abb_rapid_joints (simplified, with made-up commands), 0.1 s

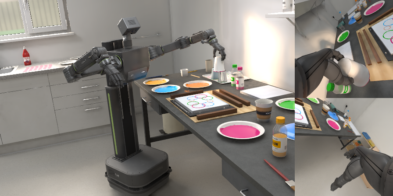R joints 138 92 -111 105 87 -81 13, 443 -469 252, 0 0 -100, 100 0 0, 81, tips 13 -10 103, 18 89 104, 3 90 105, -11 90 102, -24 88 86. L joints 115 72 -99 90 90 -68 12, 556 411 237, 0 0 -100, -99 11 0, 53, tips 13 -7 104, 20 -72 105, 5 -72 105, -9 -36 47, -18 -35 43. Torso joints 631. Base. Camera 1704 -1477 645, -68 67 -29, 72 69 -9
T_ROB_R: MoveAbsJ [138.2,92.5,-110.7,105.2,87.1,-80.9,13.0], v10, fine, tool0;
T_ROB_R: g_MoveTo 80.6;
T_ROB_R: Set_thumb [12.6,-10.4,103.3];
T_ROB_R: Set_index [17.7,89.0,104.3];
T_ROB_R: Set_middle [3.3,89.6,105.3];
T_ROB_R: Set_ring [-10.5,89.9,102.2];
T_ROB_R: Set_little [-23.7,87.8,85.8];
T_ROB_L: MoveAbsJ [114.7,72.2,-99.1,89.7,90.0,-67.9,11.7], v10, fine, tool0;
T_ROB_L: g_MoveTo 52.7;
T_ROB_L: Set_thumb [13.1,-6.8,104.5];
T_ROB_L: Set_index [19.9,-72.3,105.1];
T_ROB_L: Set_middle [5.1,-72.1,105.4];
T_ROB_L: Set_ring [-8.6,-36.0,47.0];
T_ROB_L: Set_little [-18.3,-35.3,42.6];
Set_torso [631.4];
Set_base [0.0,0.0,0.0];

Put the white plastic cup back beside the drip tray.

T_ROB_L: MoveAbsJ [116.7,75.4,-97.2,84.5,88.2,-72.6,10.3], v300, fine, tool0;
T_ROB_L: g_MoveTo 37.9;
T_ROB_L: Set_thumb [14.0,-27.6,101.7];
T_ROB_L: Set_index [19.0,-60.2,105.1];
T_ROB_L: Set_middle [5.2,-63.2,104.1];
T_ROB_L: Set_ring [-8.9,-35.5,46.8];
T_ROB_L: Set_little [-17.9,-35.3,42.5];
